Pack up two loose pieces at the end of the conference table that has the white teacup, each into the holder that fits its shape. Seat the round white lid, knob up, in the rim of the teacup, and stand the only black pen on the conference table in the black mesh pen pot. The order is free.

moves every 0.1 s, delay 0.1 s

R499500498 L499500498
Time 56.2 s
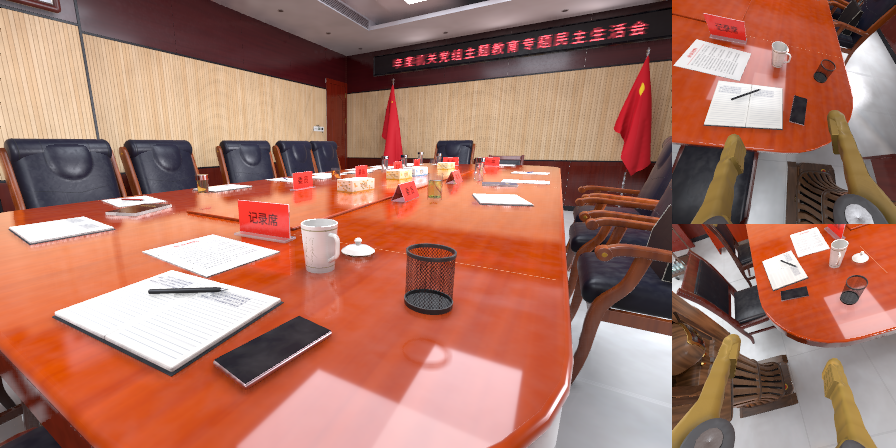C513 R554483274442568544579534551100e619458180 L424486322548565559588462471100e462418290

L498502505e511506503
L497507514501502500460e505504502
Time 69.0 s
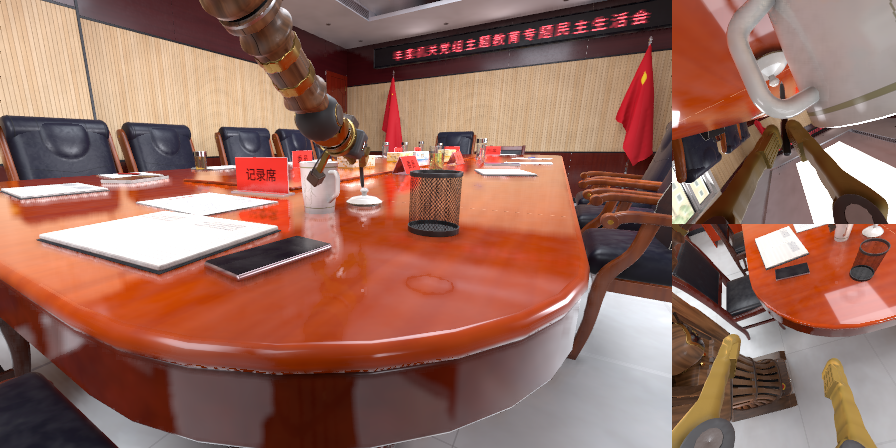C514 R555482272442568544579535551100e619458178 L513507431534532588412478542008e466456317

L504499484
L503499485
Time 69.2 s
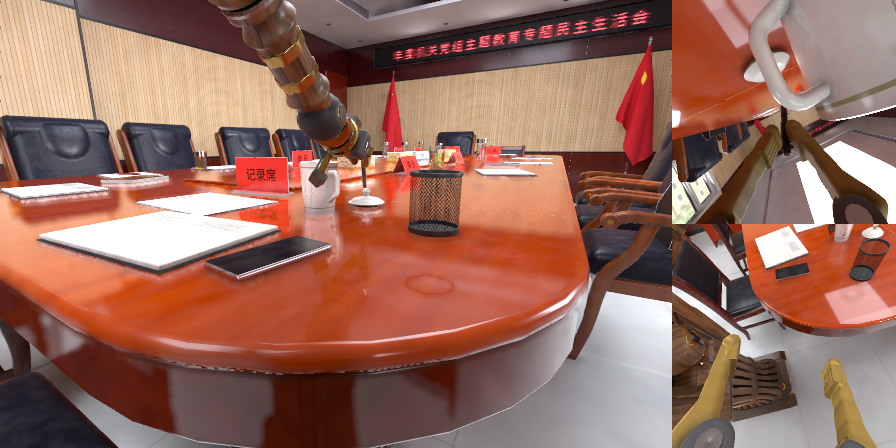C514 R555482272442568544579535551100e619458178 L514508429534532588412478542008e467453315

hold
hold
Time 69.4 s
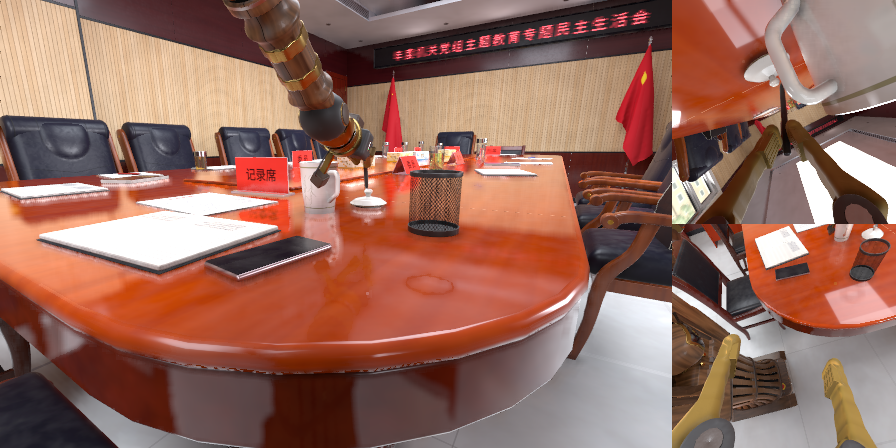C514 R555482272442568544579535551100e619458178 L515507427534533588412478542008e468451314

hold
hold
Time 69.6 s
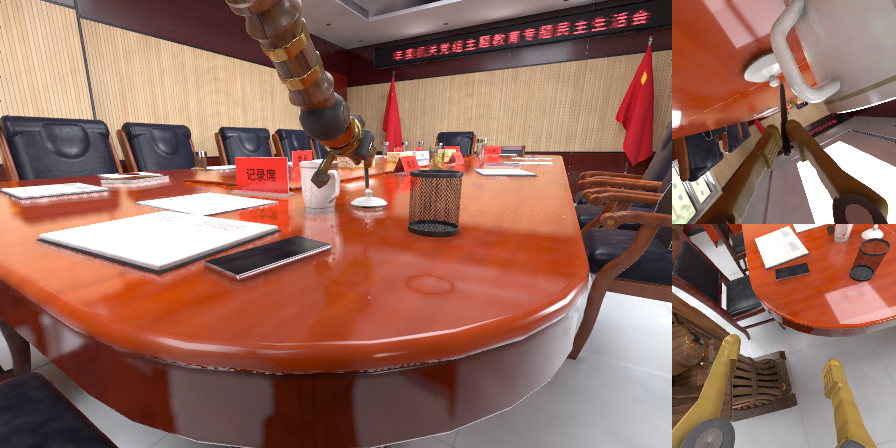C514 R555482272442568544579535551100e619458179 L515508426534533588412478542008e469451314

L496497500496498496500
L494496503493497493500
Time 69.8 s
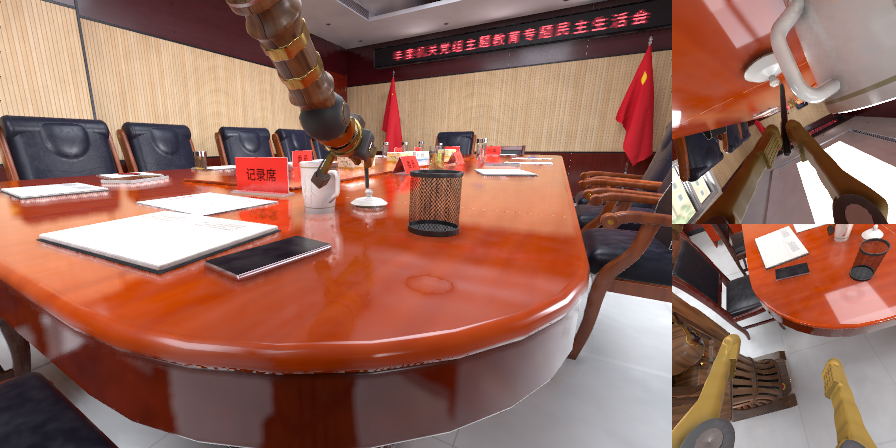C514 R555482272442568544579535551100e619458178 L515508426534533588412478542008e469451314

L492494506489495488500
L491493506487493485500
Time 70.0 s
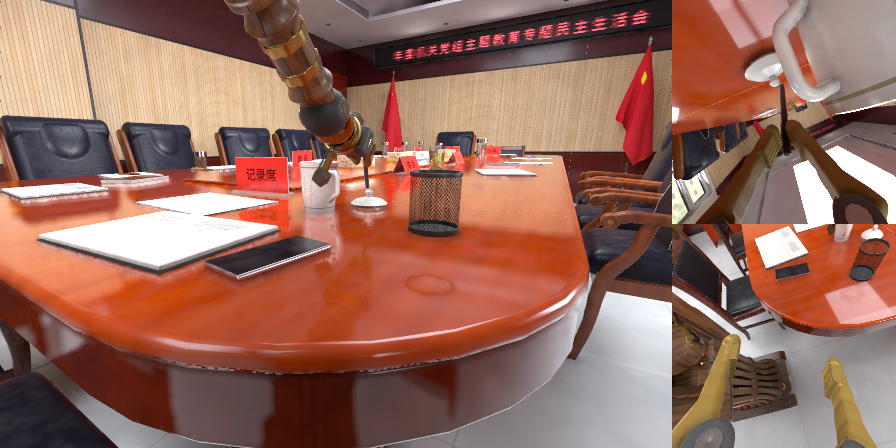C514 R555482272442568544579535551100e619458178 L514507427534535587410485541008e468451314

L490492506485492483500
L490493505485492483500
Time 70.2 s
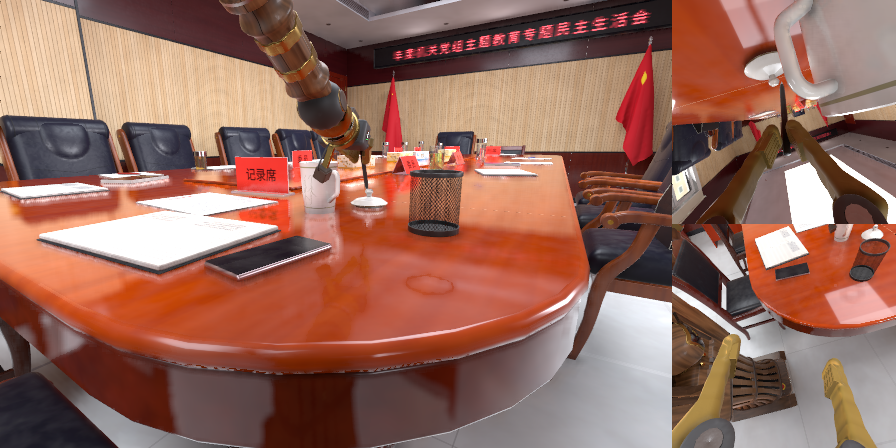C514 R555482272442568544579535551100e619458178 L513506429534539586408496538008e466451315

L489494506485492483500
L488495505485492483500
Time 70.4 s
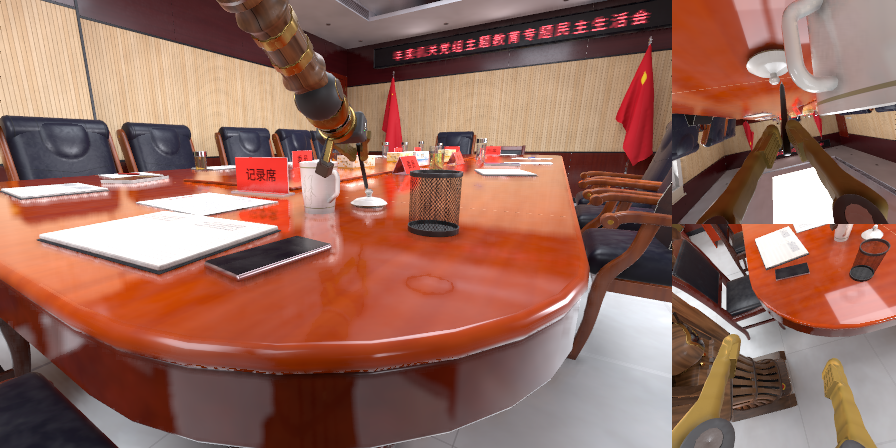C514 R555482272442568544579535551100e619458178 L512505430534543583406509534008e465452316

L489496503487493485500
L490496501489494487500
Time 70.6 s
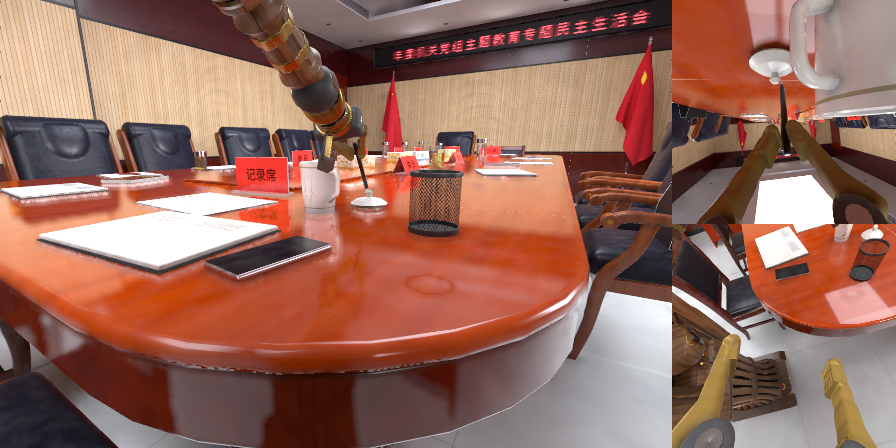C514 R555482272442568544579535551100e619458178 L511504432535547581406521528008e464453316

L491498498492496490500
L492499496494497493500
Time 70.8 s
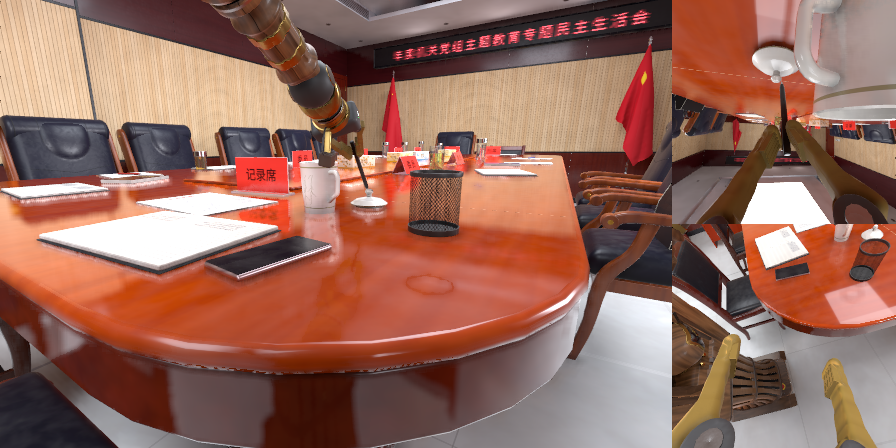C514 R555482272442568544579535551100e619458178 L510504433536550579407529523008e464455317

L494499493
L496498490
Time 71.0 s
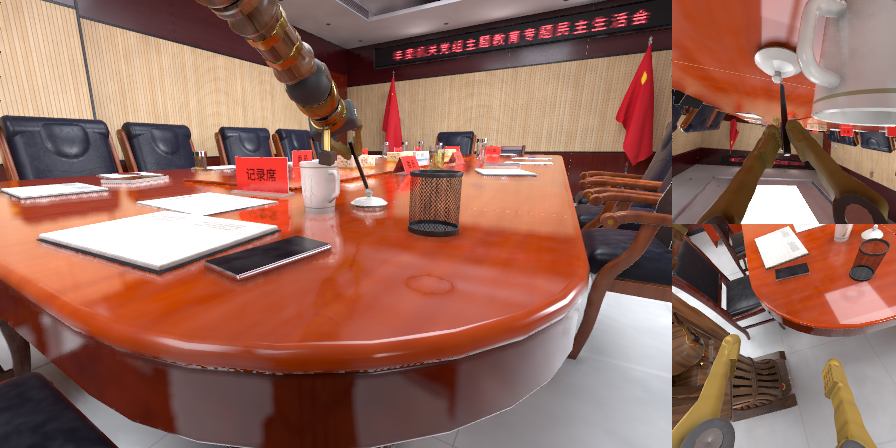C514 R555482272442568544579535551100e619458178 L509504433537551578408534521008e463455318

L498499486
L500499483
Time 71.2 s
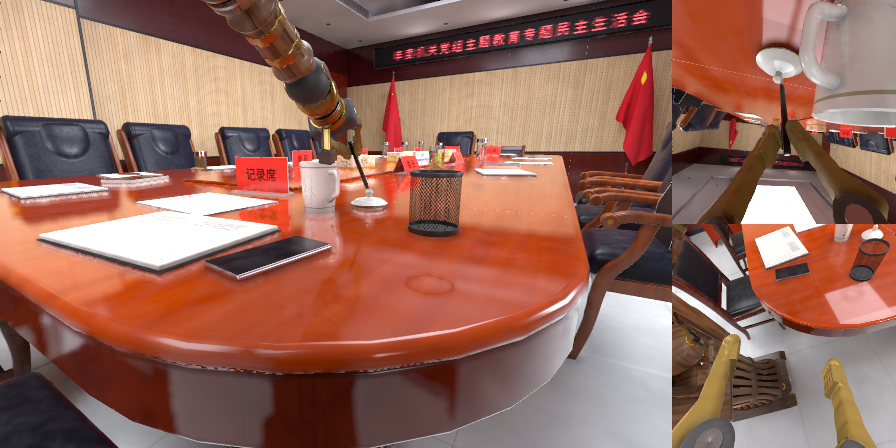C514 R555482272442568544579535551100e619458178 L510504432537551578408534521008e462454317

L500499480
L501499478
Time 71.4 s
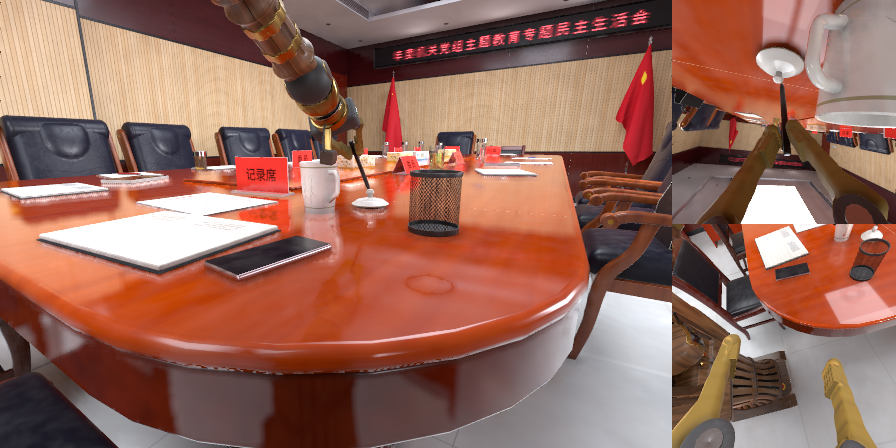C514 R555482272442568544579535551100e619458178 L510504429537551578408534521008e462452316

L502499476499500500500
L503499475
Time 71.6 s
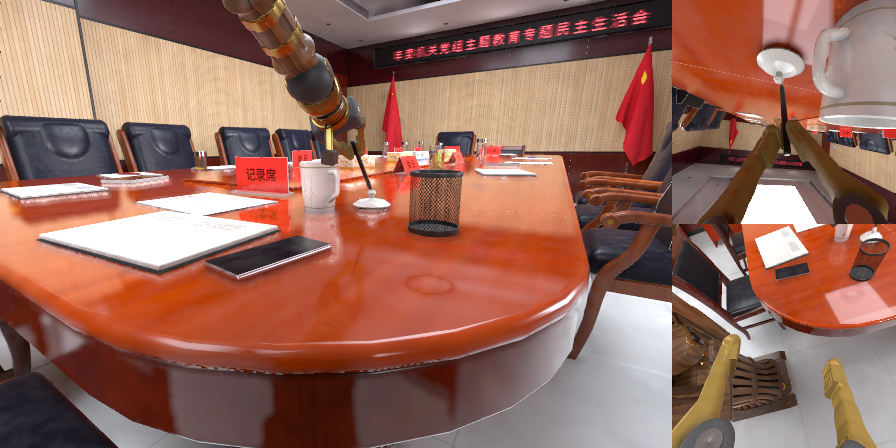C514 R555482272442568544579535551100e619458178 L511504426537551578408534521008e462448315

L503499474
L503500474
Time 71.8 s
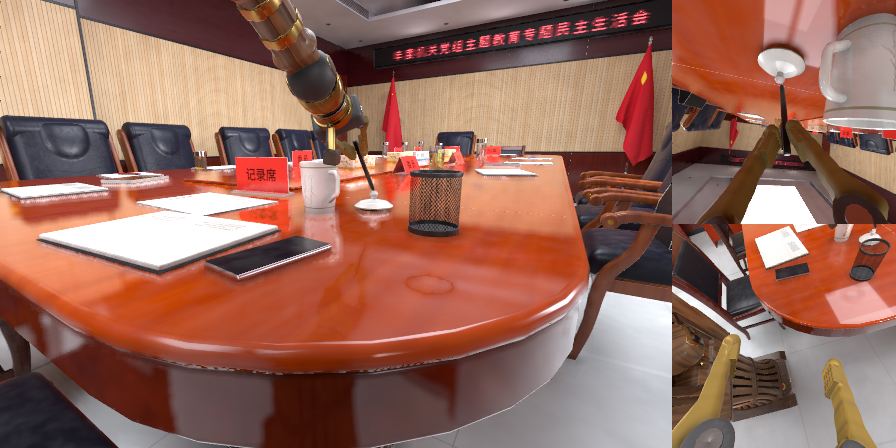C514 R555482272442568544579535551100e619458178 L512504422537552577408534521008e462444313

L504500474
L504499474
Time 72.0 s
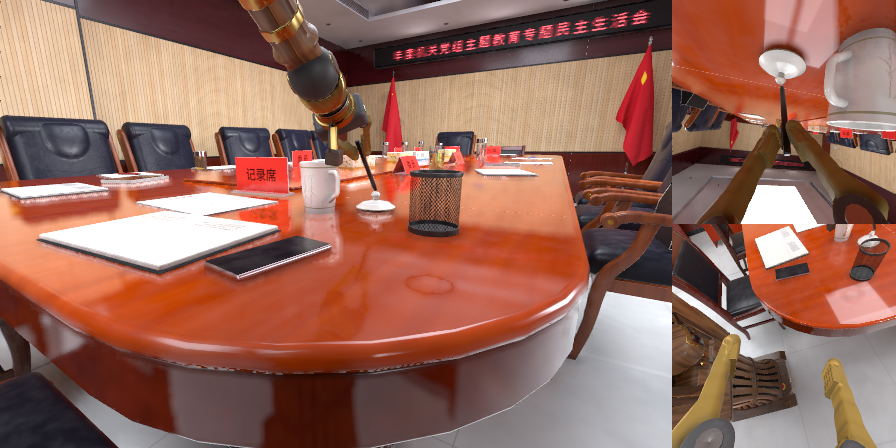C514 R555482272442568544579535551100e619458179 L513504418537551577408534521008e461441311

L504499473
L504499474500500500500
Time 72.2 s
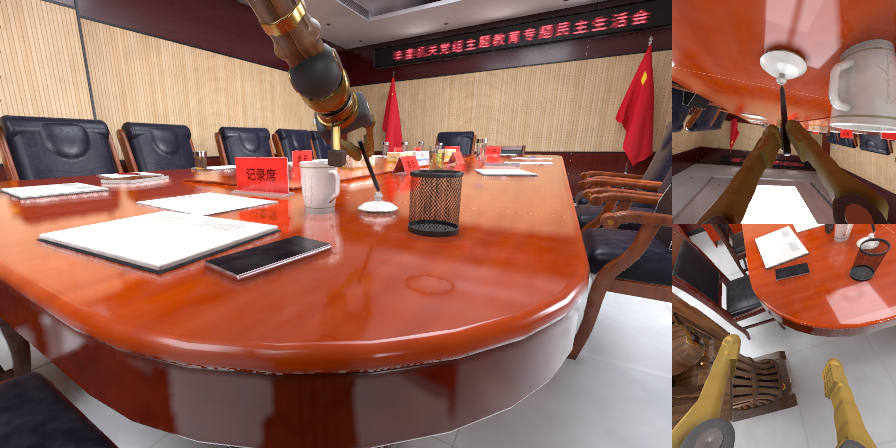C514 R555482272442568544579535551100e619458178 L514504414537552577408534520008e462438309

L503499476
L502499481
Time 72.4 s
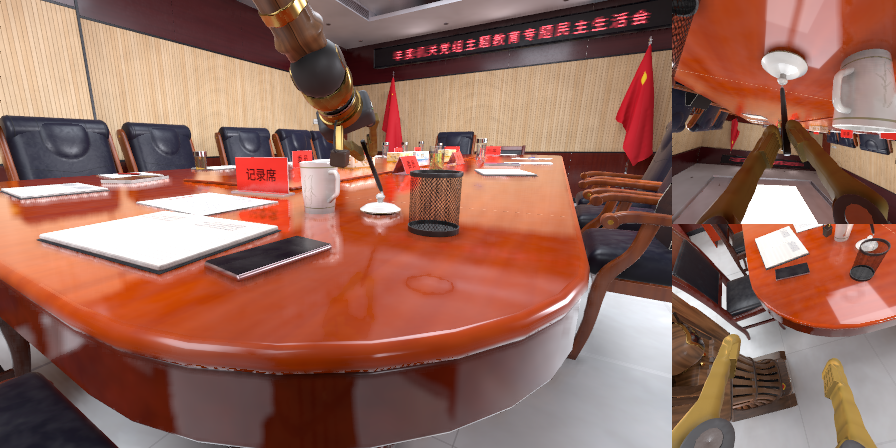C514 R555482272442568544579535551100e619458179 L515504410537551577408534521008e462435307

L500500487
hold
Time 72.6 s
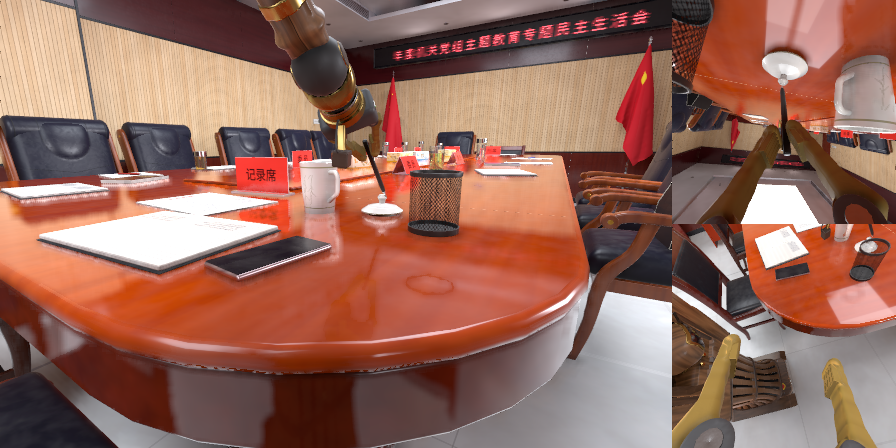C514 R555482272442568544579535551100e619458178 L516504407537551578408534521008e462433305

hold
hold
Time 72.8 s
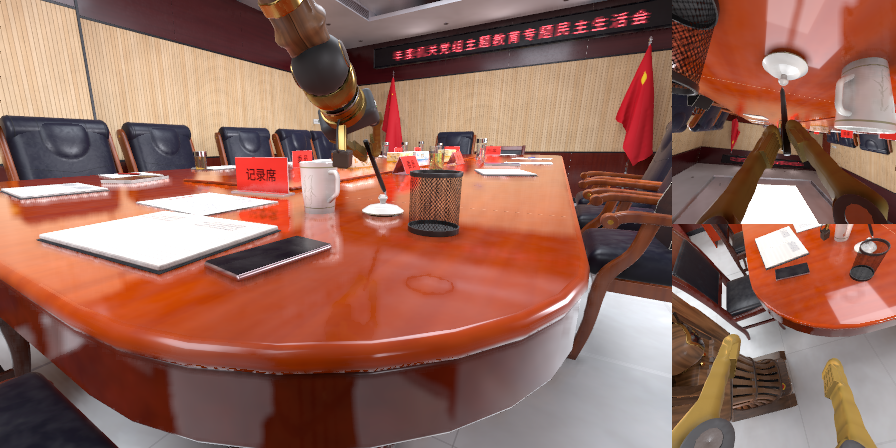C514 R555482272442568544579535551100e619458179 L516504406537551578408534521008e462432305

L498489500
L499477500
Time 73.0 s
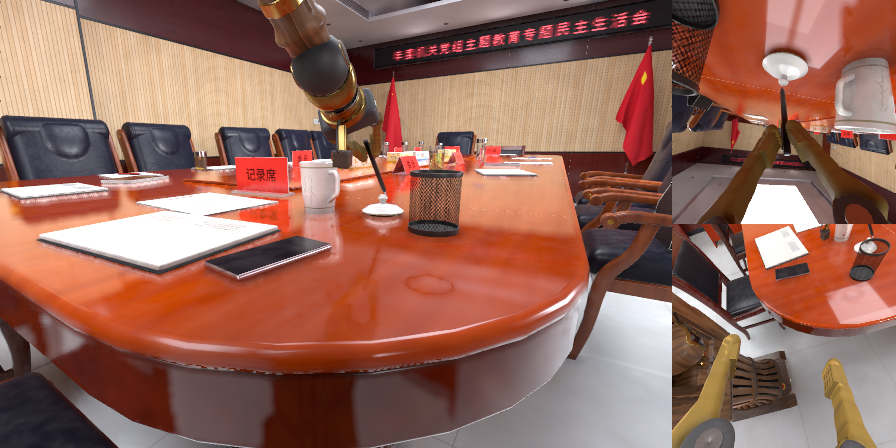C514 R555482272442568544579535551100e619458178 L516504406537552577408534521008e462432305

L503460495499503502500
L508451486497506506500
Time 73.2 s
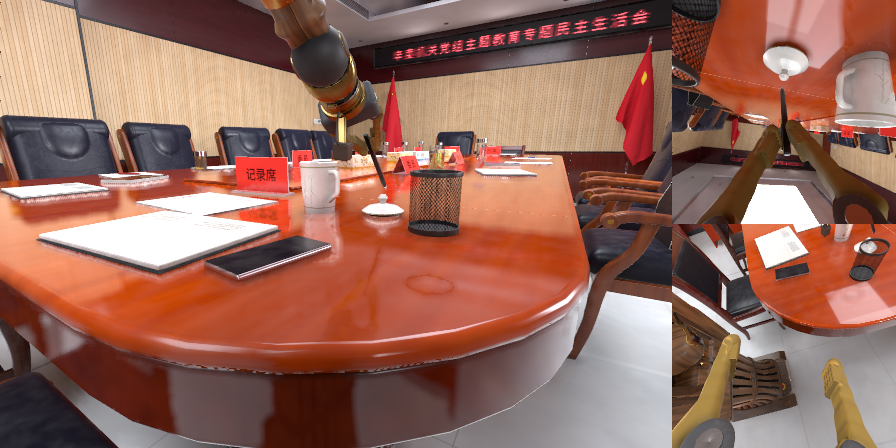C514 R555482272442568544579535551100e619458178 L516500406537552577408534521008e462431304

L515449475495511511500
L521453465493515514500
